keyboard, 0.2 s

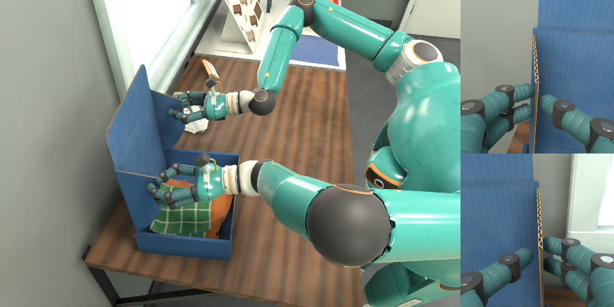R -143 569 712, -98 17 7, 7 -1 100, 8, tips 0 -13 145, 12 12 146, -12 12 146. L -150 568 452, -99 17 3, 3 0 100, 5, tips 0 11 144, 12 -11 145, -12 -11 145. Base. Camera 825, 1 72 70, 100 -1 0

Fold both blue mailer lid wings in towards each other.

R> z16 thumb 0 -4 1 index 0 7 0 middle 0 8 1 L> z18 thumb 0 5 1 index 0 -9 1 middle 0 -7 1
